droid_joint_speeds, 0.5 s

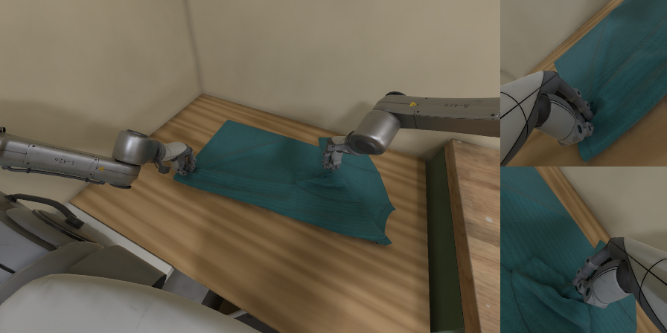R joints 93 36 -101 84 -106 41 -126, 648 1 67, -9 -4 -100, 89 44 -10, 0, tips 20 57 128, 27 61 136, 6 50 130, -11 55 132. L joints 8 96 -54 126 8 -29 84, 464 445 19, 3 0 -100, -99 10 -3, 4, tips 17 -41 134, 25 -61 135, 7 -61 135, -11 -57 132. Torso joints 700. Base. Head 26 49. Camera 125 36 595, 59 29 -75, 43 -90 0

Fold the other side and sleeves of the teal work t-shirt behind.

[-0.03, 0.07, -0.01, 0.06, -0.13, -0.10, 0.02, 0.34, -0.019, -0.107, 0.014, 0.006, 0.092, 0.011, 0.000, 0.076, 0.006, 0.000, 0.072, 0.000, 0.00, 0.00, 0.00, 0.00, 0.00, 0.00, 0.00, 0.94, 0.000, 0.000, 0.000, 0.000, 0.000, 0.000, 0.000, 0.000, 0.000, 0.000, 0.000, 0.000, 0.000, 0.000, 0.000, 0.000, 0.00, 0.00]
